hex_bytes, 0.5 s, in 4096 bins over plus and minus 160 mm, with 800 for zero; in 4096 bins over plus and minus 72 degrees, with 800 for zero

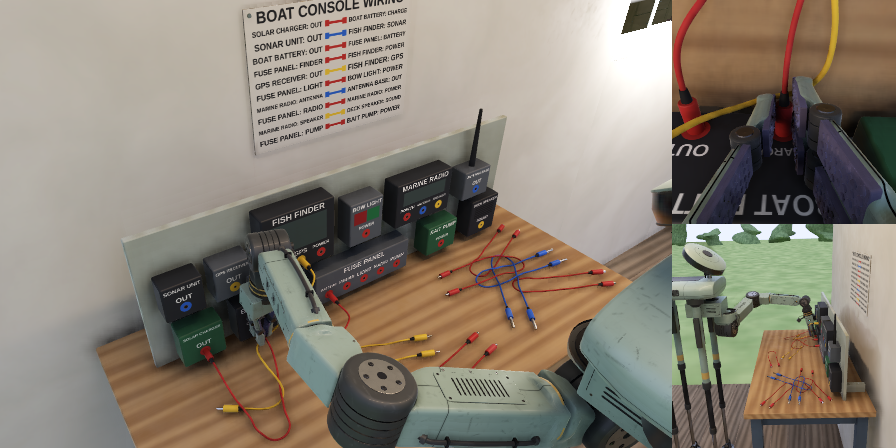R -147 795 776, -13 98 17, -81 0 -59, 11. Base. Camera 853, 0 56 83, 100 -1 0

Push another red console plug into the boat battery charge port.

7F98038078088017FCCF97FB7FF800
